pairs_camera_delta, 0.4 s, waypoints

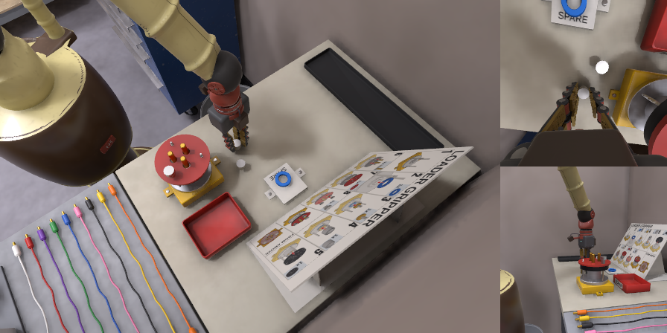R -39 -67 857, 6 42 91, -68 68 -27, 22. Base. Camera 784, -5 -41 -91

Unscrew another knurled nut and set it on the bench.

position x=+0 y=+2 z=+3 rotation rx=+0.0 ry=+0.0 rz=-0.1 grip=+15 | base forward=+0 left=+0 turn_left=+0.0
